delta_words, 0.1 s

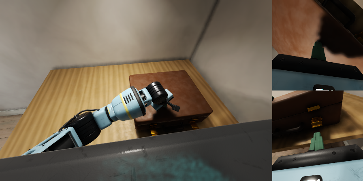R 354 628 184, -14 31 94, 99 1 14, 0. L 168 520 327, 40 88 26, -74 48 -47, 0. Base. Head -8 50. Camera 1430, 0 76 64, 100 0 0

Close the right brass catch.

R left 1 away 12 tipaway 0 L down 9 tipaway 0 B500500500 E500500
